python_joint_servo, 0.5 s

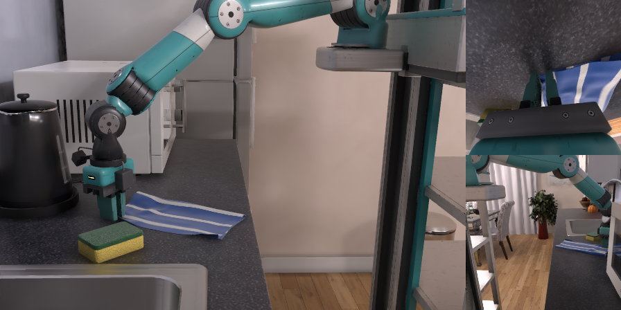R joints -24 90 47 2 45 53, 769 127 14, -2 -3 -100, -51 -86 4, 12. Torso joints 917. Camera 566 1057 369, -4 -97 -25, -100 4 1
arm.servo_j([-0.412, 1.566, 0.817, 0.034, 0.785, 0.920])
arm.gripper.move(0.012)
torso.move(0.917)

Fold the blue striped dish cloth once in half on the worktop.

arm.servo_j([-0.402, 1.533, 0.895, 0.033, 0.739, 0.912])
arm.gripper.move(0.000)
